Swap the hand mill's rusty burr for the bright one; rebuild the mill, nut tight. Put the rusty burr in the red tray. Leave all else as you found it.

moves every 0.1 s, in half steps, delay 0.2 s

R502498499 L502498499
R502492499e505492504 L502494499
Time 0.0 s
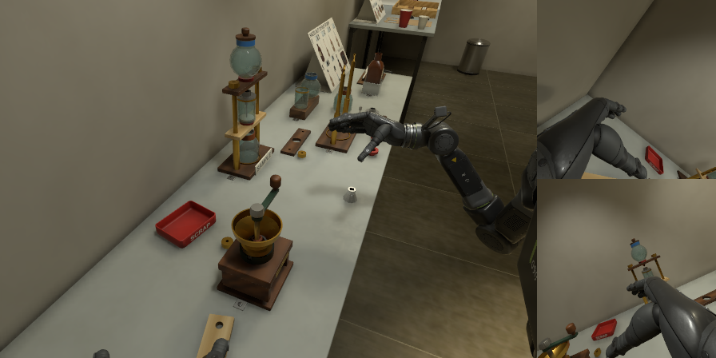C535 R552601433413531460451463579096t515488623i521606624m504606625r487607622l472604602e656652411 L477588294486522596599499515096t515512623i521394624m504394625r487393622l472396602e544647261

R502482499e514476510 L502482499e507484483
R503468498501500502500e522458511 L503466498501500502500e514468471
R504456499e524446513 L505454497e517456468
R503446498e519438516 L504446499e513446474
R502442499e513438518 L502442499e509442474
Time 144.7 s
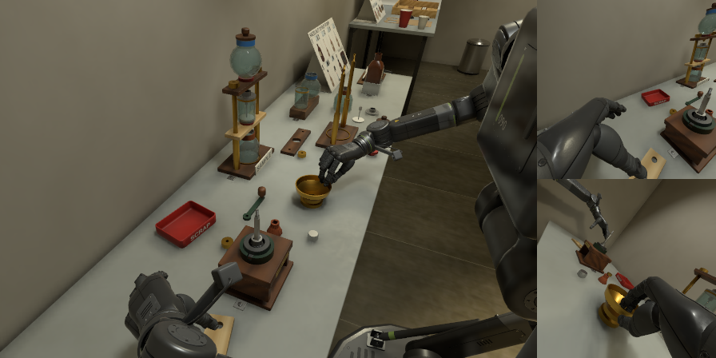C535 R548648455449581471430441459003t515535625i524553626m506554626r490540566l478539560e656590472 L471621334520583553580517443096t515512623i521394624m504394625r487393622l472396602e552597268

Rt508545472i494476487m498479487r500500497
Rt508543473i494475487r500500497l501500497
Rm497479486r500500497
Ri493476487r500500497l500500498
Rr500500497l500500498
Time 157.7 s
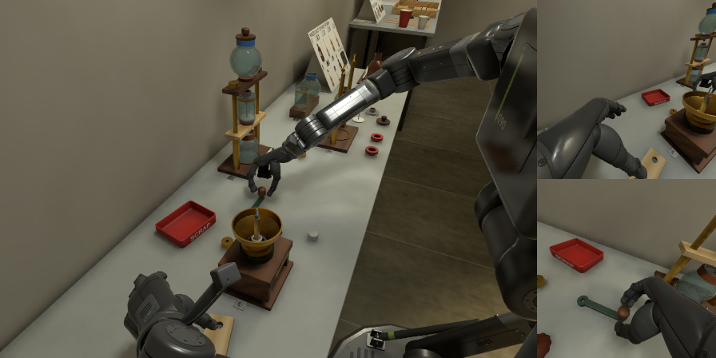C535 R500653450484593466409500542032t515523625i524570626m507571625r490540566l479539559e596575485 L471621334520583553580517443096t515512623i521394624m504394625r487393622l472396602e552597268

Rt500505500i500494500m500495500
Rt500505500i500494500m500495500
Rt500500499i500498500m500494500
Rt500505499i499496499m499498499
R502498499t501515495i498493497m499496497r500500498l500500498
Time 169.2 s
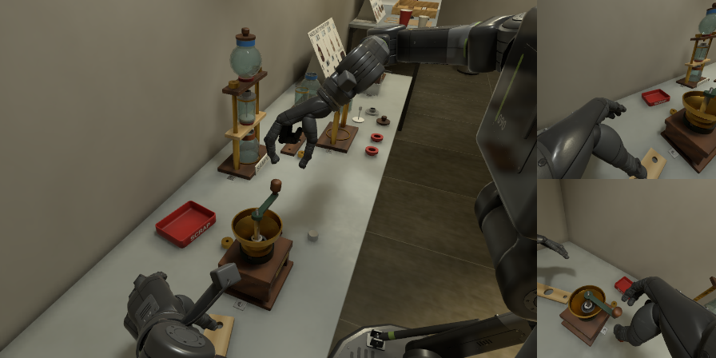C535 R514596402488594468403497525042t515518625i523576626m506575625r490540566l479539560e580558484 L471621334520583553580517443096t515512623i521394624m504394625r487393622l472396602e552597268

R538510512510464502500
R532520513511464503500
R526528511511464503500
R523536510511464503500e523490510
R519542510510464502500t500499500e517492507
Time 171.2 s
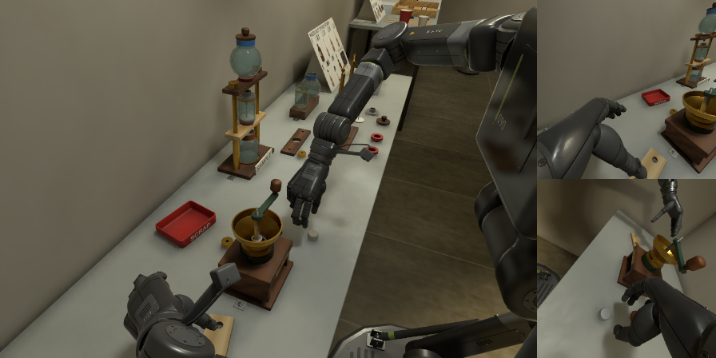C535 R530644412500600500442500418044t515517625i523576626m506576625r490540566l479539560e586560486 L471621334520583553580517443096t515512623i521394624m504394625r487393622l472396602e552597268

hold
hold
R507518496
R511538492
R517550489
R515548490
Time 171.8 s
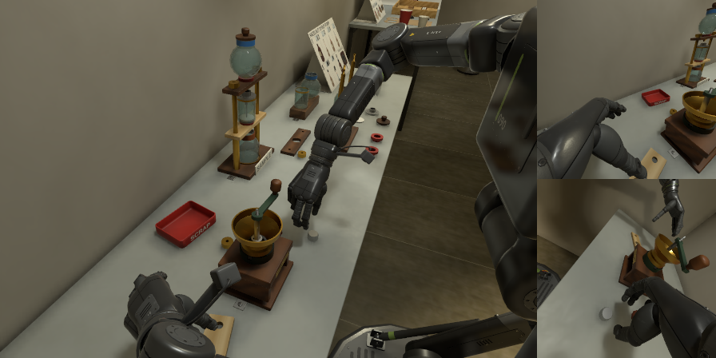C535 R531646412500600500442500418044t515517625i523576626m506576625r490540566l479539560e586561486 L471621334520583553580517443096t515512623i521394624m504394625r487393622l472396602e552597268

R512542494
R509530495500500500500
R505516497
hold
hold
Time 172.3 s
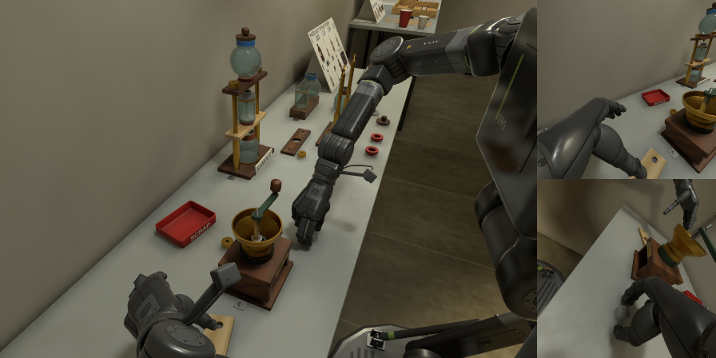C535 R534657410500600500442500418044t515517625i523576626m506576625r490540566l479539560e586568483 L471621334520583553580517443096t515512623i521394624m504394625r487393622l472396602e552597268

Rt500504500i500496500m500497500
Rt500506500i500494500m500495500
Ri500494500m500495500
Rt500505500i500494500m500495500
Rt500505500i500494500m500495500
Rt500505500i500493500m500495500
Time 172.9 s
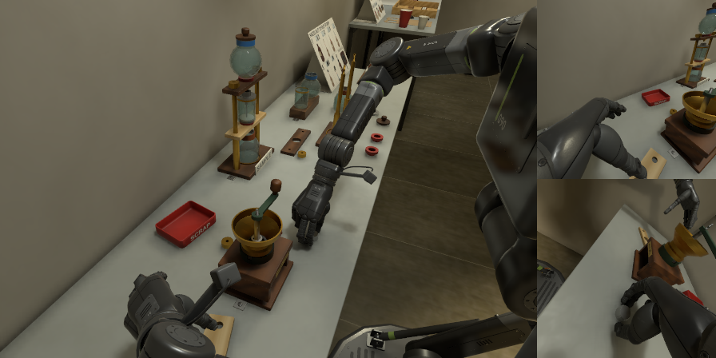C535 R534657410500600500442500418034t515522625i523570626m506572625r490540566l479539560e586569483 L471621334520583553580517443096t515512623i521394624m504394625r487393622l472396602e552597268

Rt500505500i500493500m500495500
Rt500501500i500498500m500495500
Ri500499499m500495500
Rm500495500
Rt500506499i500495499m500499499
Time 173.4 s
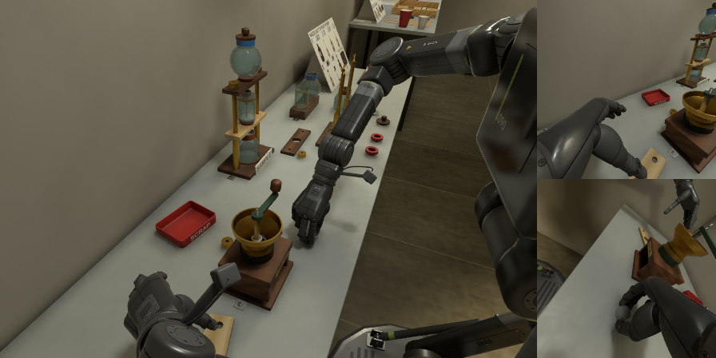C535 R534657410500600500442500418023t515526625i524564626m506564625r490540566l479539560e587569483 L471621334520583553580517443096t515512623i521394624m504394625r487393622l472396602e552597268

Rt501514497i499492498m500497498r500500498l500500498
Rt501520495i499490498m500494497r500500497
Rt502520494i498490497m500492497r500500497l500500497
Rt502520494i498489497r500500497
Rt503519494r500500497l501501498
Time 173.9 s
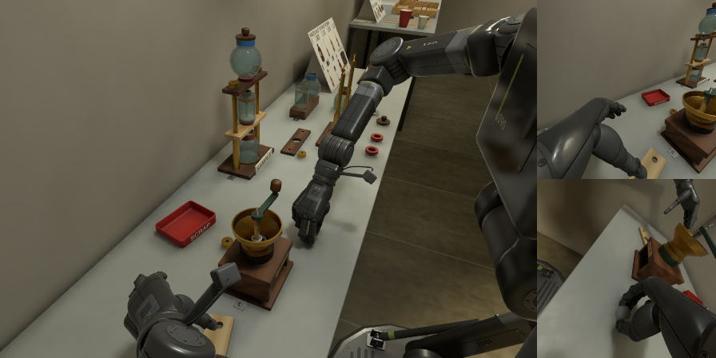C535 R534657410500600500442500418020t514527625i524562626m506562625r490540564l479539558e587569483 L471621334520583553580517443096t515512623i521394624m504394625r487393622l472396602e552597268

Rm499491496r500500497l501501498
hold
Ri498488496r500500497l500500498
hold
Rr500501498l500500498
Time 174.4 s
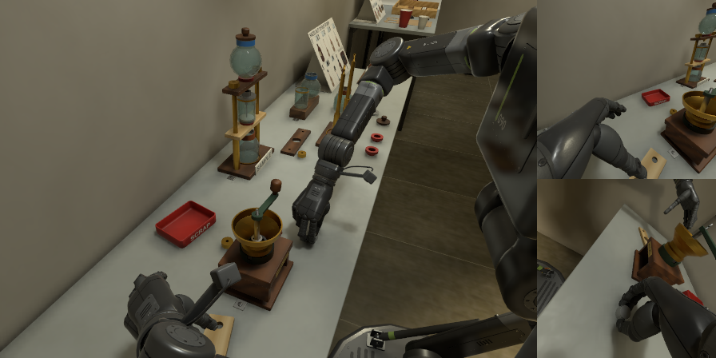C535 R534657410500600500442500418019t514528624i524562626m506562625r490540560l479540555e586569483 L471621334520583553580517443096t515512623i521394624m504394625r487393622l472396602e552597268

hold
hold
R502476499r499501499l500501499
R502450499500498500500
R499430494500490500500
R498426488500480500500r500501499l500501499
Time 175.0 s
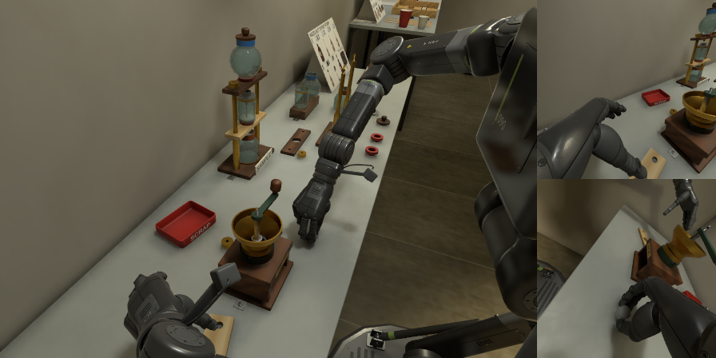C535 R534654410500600500442500418019t514528624i525562626m505562625r490541557l478541552e587568484 L471621334520583553580517443096t515512623i521394624m504394625r487393622l472396602e552597268

R497426481500470500500
R497432477500464500500
R498436474500460500500
R498438474499460498500
R497438477499462498500e470472486
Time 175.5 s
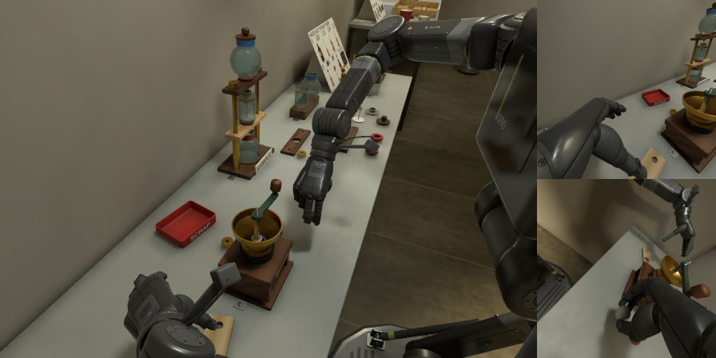C535 R533638406500600500460500408019t514528624i525562626m505562625r490542556l478542551e582556485 L471621334520583553580517443096t515512623i521394624m504394625r487393622l472396602e552597268

R496436475500462500500
R496436475500460500500
R493438474500460500500
R490442476500462500500t504519495i497488496r500501500
R486444473500462500500
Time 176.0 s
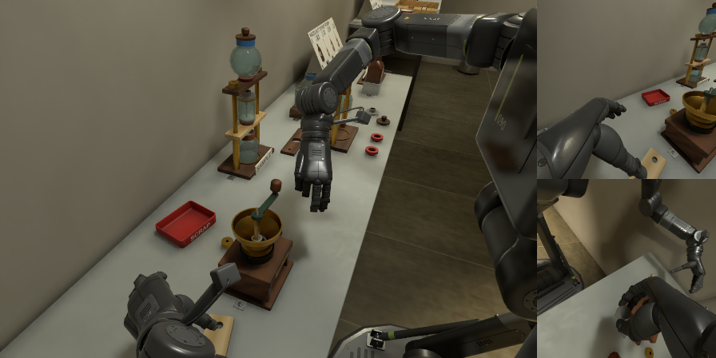C535 R531620399500600500498500400019t514528624i525562626m505562625r490542556l478542551e575549482 L471621334520583553580517443096t515512623i521394624m504394625r487393622l472396602e552597268

R481448472500462500500
R474454471500462500500m501493497e452486455
R465458471500462500500e446486445
R455464469500462500500e443490435
R444474466500462500500e441496422
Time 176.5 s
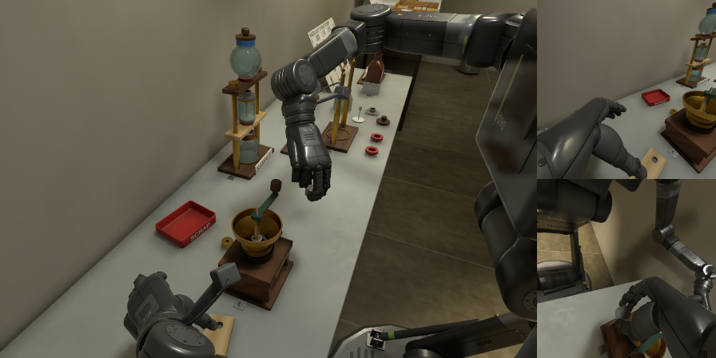C535 R527608392500600500530500405019t516527625i524562626m506561625r490543556l478542551e564546473 L471621334520583553580517443096t515512623i521394624m504394625r487393622l472396602e552597268

R434480464500464500500
R422490464500466500500
R416500465500470500500
R429506472501478502500
R450506481501486502500
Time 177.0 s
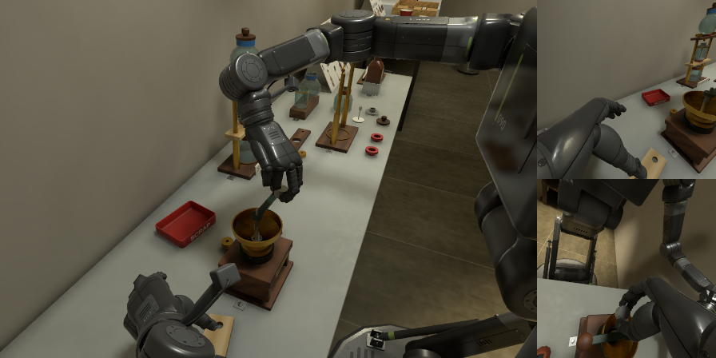C535 R510602383501600500560499420020t516527625i524562626m507561625r490543556l478542551e549545451 L471621334520583553580517443096t515512623i521394624m504394625r487393622l472396602e552597268

R475504495
R492500502501498502500t501520494m499494498
hold
hold
hold
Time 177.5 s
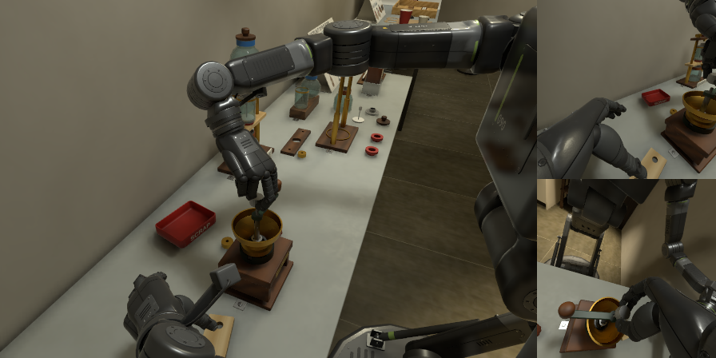C535 R498604379501600500569500428020t515527625i524562626m506562625r490543556l478542551e543547433 L471621334520583553580517443096t515512623i521394624m504394625r487393622l472396602e552597267

hold
hold
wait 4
R504498503
hold
hold
